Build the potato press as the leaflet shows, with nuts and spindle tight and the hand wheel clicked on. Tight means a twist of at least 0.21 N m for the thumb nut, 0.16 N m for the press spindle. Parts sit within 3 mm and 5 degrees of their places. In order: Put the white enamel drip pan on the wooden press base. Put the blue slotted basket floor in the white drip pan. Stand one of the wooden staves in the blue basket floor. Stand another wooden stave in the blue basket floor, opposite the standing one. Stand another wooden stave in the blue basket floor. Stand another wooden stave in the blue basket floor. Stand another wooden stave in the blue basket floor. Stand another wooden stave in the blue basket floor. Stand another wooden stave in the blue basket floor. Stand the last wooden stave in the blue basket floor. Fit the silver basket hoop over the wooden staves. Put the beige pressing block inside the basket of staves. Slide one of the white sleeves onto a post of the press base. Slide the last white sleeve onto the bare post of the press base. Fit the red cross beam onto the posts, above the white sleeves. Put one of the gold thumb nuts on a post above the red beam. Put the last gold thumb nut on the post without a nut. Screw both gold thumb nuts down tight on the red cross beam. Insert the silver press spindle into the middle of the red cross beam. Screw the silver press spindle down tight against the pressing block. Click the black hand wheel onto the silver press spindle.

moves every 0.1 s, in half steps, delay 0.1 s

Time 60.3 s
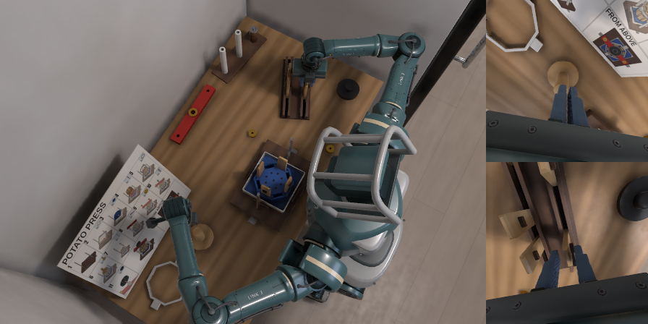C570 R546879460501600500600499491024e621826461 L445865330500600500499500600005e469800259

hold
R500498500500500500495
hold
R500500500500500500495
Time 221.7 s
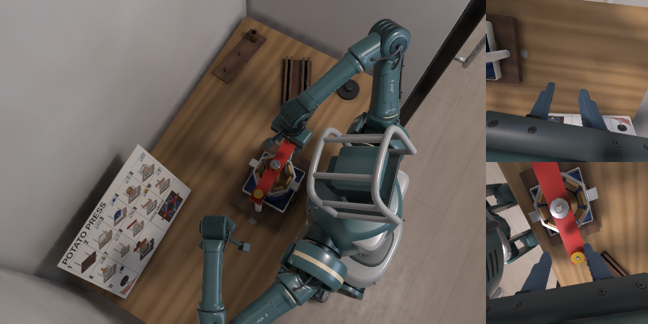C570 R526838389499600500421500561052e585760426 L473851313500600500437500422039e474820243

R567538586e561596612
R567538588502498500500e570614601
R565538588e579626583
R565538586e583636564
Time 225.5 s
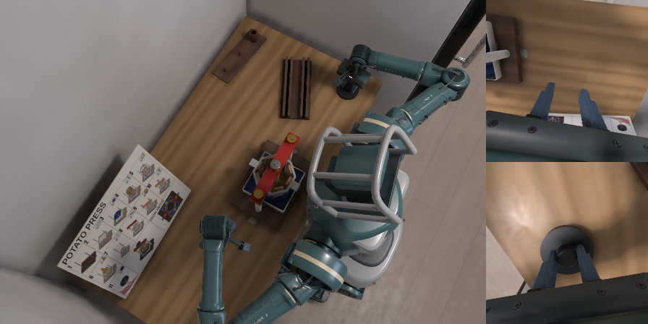C570 R587899466501600500421501562030e655835434 L473851313500600500437500422039e474820242

R500450500e503512495
R499418496500498500500e500504500
R494396490500494500500e494502509
R477398468500486498500e488484522
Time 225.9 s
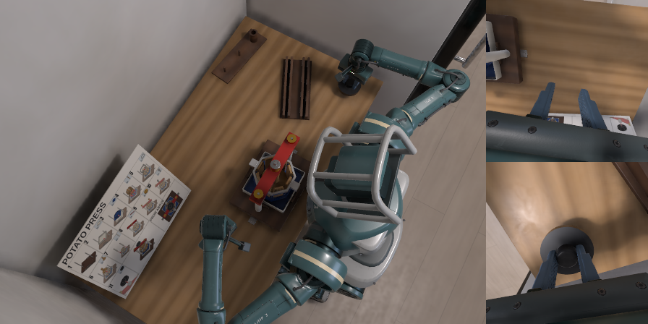C570 R587888466500600500421500561030e655836433 L473851314500600500437500422039e474820243

R458410444500478498500e479460534
R442430424499470498500
R434444416498464500500
R431452413500464500500
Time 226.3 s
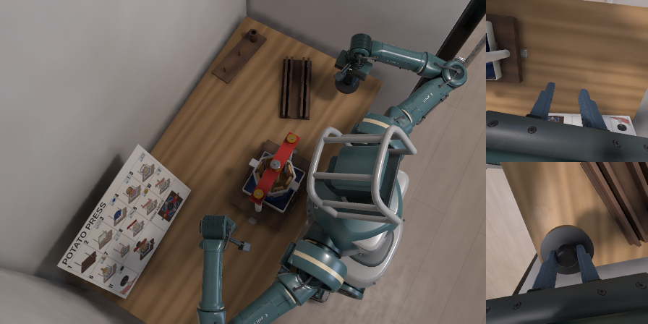C570 R579868455501600501412500548030e650831441 L473850313500600500437500422039e474820243

R429450411500464500500
R431450411498462500500
R431450411498462501500
R429450411498464501500e365452556
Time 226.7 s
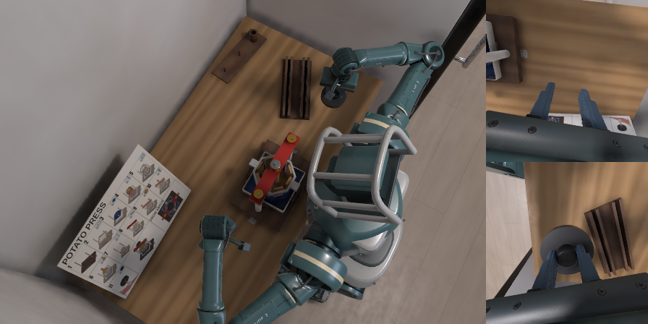C570 R563857436501600501402500522030e631826456 L473851313500600499437500422039e474820243

R429450411498464500500
R429448413500464500500
R429448411498462500500
R430448409498462500500
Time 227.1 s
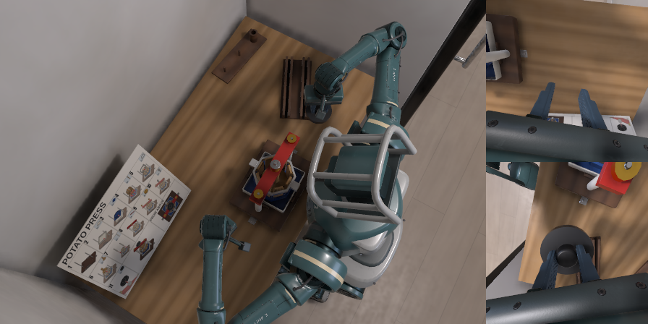C570 R548845417500600501400500495030e600815465 L473851314500600499437500422039e474820243

R429450411498464501500e372434467
R429448411498464501500e395422450
R431448411500464500500e400428438
R431448411500464500500e401444433
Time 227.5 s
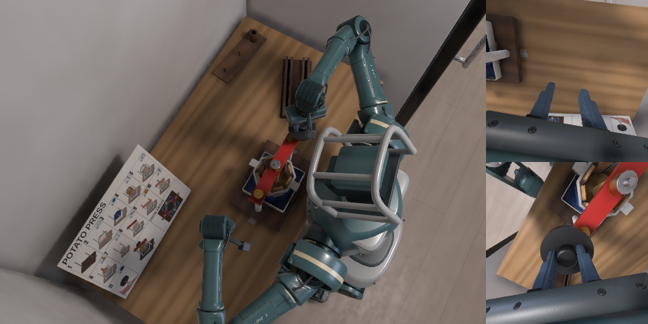C570 R532834397500600500406500467030e571799458 L473851314500600499437500422039e474820243

R431456413498464501500e415452428
R437486421498468501500e427472437
R446520433498474501500e436496449
R466548461498484501500
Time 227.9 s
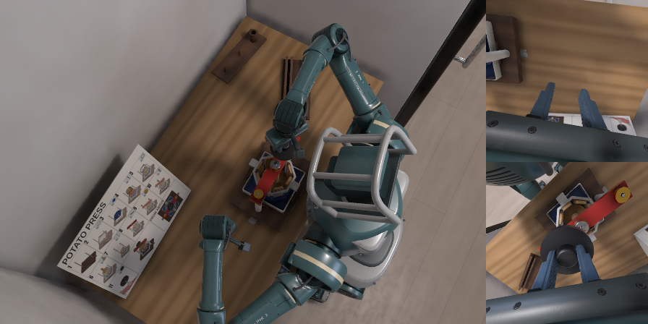C570 R518826378500600501418501443030e551789443 L473851313500600499437500422039e474820243

R485558486500492502500
R496538499
R498512501500500500500
hold
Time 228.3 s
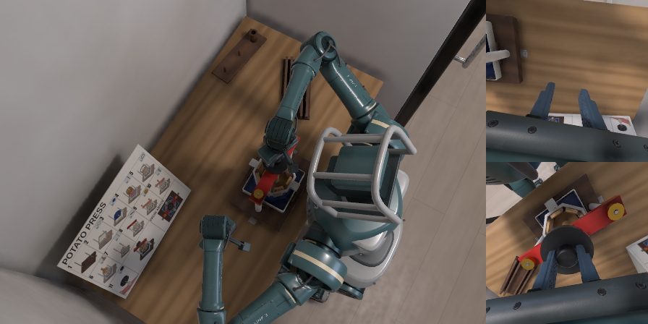C570 R513836373500600500423500437030e545793440 L473851314500600499437500423039e474820243

R500500500
R502502500
R502508500
R500514500
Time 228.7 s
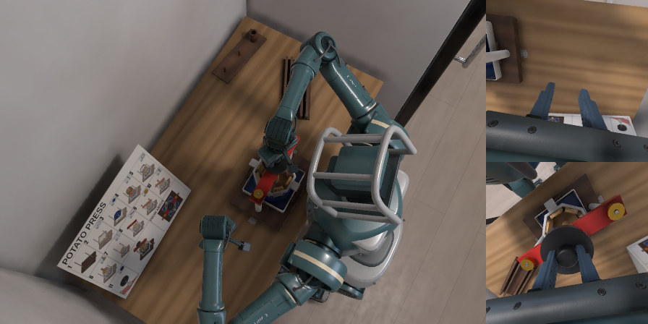C570 R513836373500600500423500437030e545793440 L473851314500600500437500422039e474820243

R500514500
R500512500
hold
R500502500
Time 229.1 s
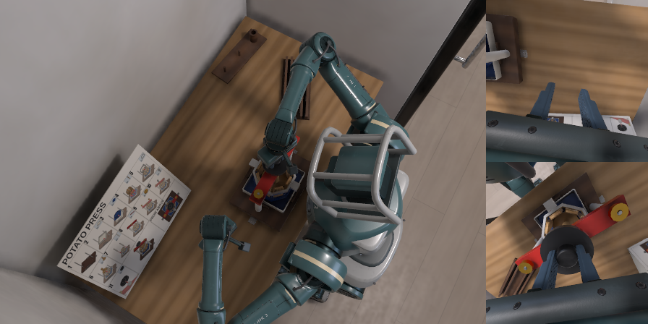C570 R513839373500600500423500437030e545794441 L473851313500600500437500422039e474820243

hold
hold
R500508500
R500516500
R500520500
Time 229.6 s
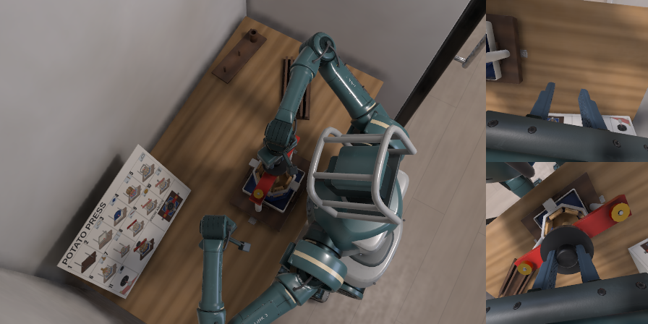C570 R513840373500600500422500437030e544795441 L473851313500600500437500422039e474820243

R500518502
R500526502
R500532502500500498500
R500532500
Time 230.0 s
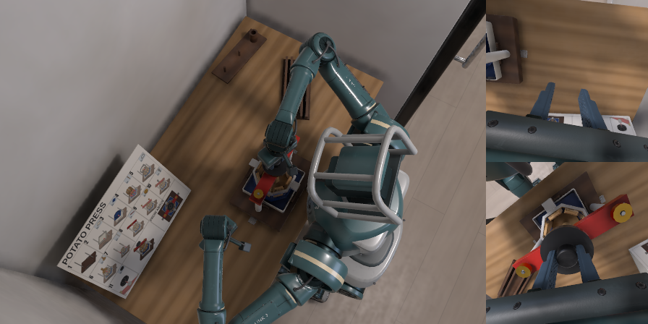C570 R514842373499600500422499437030e544795441 L474851313500600500437500422039e474820243

hold
R500524500
R500514500
R500504500
R500496500
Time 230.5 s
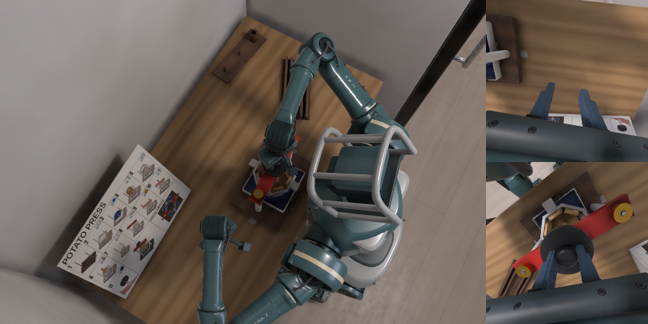C570 R514842373500600500422500437030e544795441 L473851313500600500437500422039e474820243

R500494500
hold
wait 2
R500496500500500500512
hold
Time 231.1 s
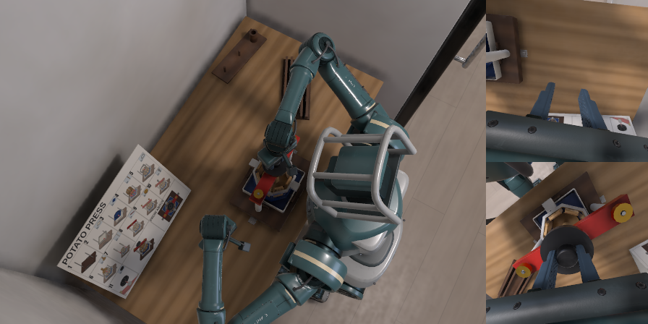C570 R514842373500600500422500437030e544795441 L473850314500600500437500422039e474820243

R500496500500500498500
hold
R500498500
R500484500
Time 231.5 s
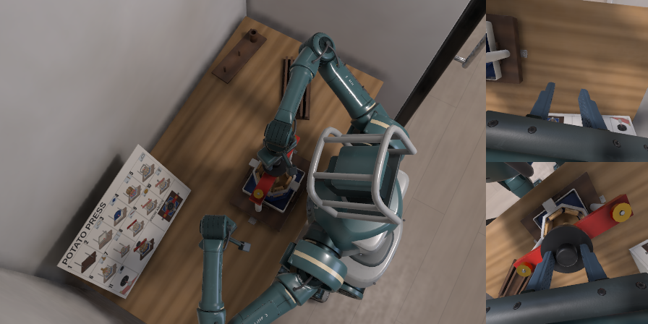C570 R513841373500600500422500437042e544795441 L473851313500600500437500422039e474820243

R501468502500500500518
R506456510
R513452522
R529458548
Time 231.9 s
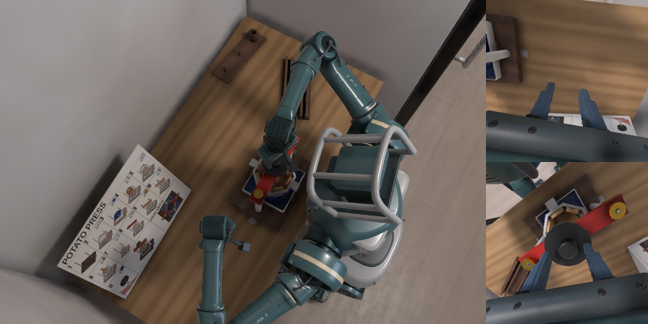C570 R514835374500600500422500437057e546793441 L473851313500600500437500422039e474820243

R544466574e574494549
R549470586e592492551
R548472582e594494544
R538478565e579494530
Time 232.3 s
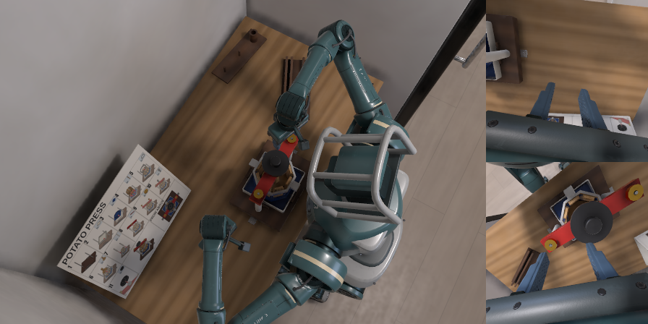C570 R522826388500600500422500437060e561791450 L473851314500600500437500422039e474820243

R528484546e555498518
R515492524
R504498509
hold
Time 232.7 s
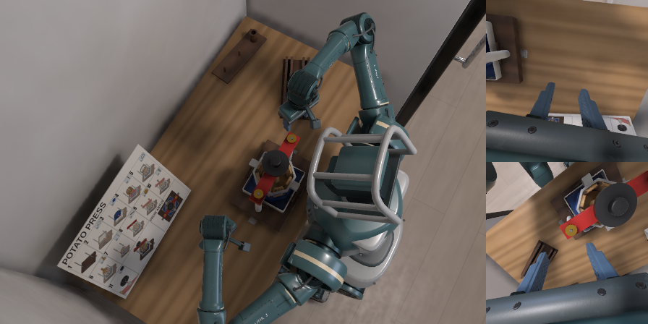C570 R529823399500600500422500437060e574791455 L473851313500600500437500422039e474820243

R500500500
hold
hold
hold
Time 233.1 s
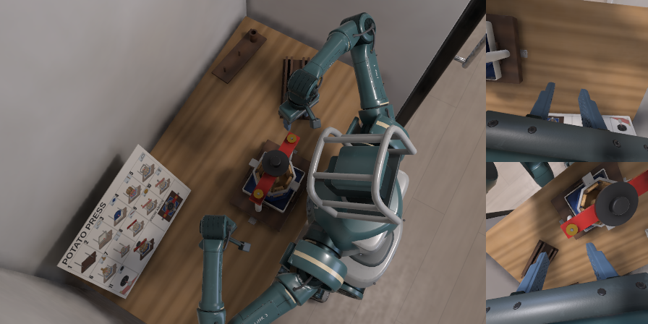C570 R529823399501600500422500437060e574791455 L473851313500600500437500422039e474820243

hold
hold
hold
hold
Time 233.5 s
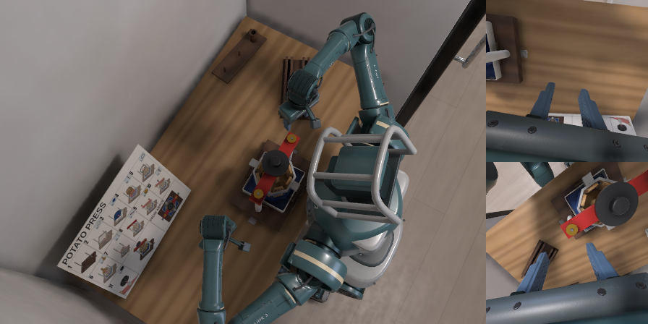C570 R529823399501600500422500437060e574791455 L473851313500600500437500422039e474820243

hold
hold
hold
hold
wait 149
done
